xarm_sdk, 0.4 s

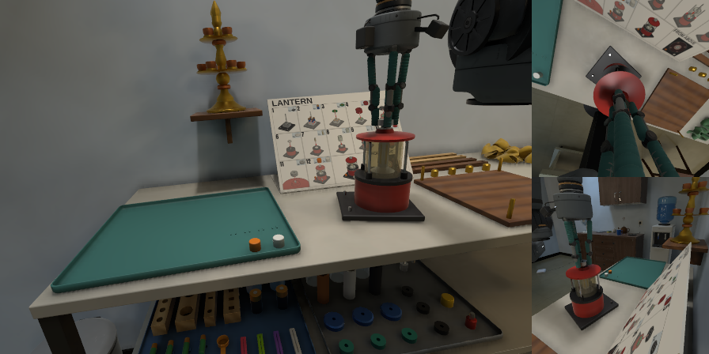R 368 -309 212, 0 0 -100, 33 -94 0, 30. Base. Camera 254 328 286, 55 -78 -30, -83 -55 -7
arm.set_servo_cartesian([368.4, -308.7, 211.9, 179.7, 0.0, 19.3])
arm.set_gripper_position(197)
base.move(0.0, 0.0, 0.0)

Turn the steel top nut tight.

arm.set_servo_cartesian([369.4, -307.7, 211.9, 180.0, -0.5, -31.9])
arm.set_gripper_position(152)
